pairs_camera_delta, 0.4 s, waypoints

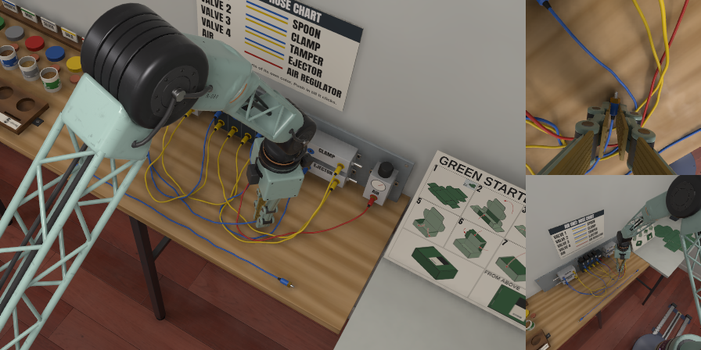R -1 102 1417, -15 59 80, 26 80 -54, 11. Base. Camera 2098, 5 -57 -82

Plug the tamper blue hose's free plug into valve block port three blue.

position x=-12 y=-66 z=-34 rotation rx=+1.5 ry=-6.2 rz=-11.7 grip=-11 | base forward=+0 left=+0 turn_left=+0.0
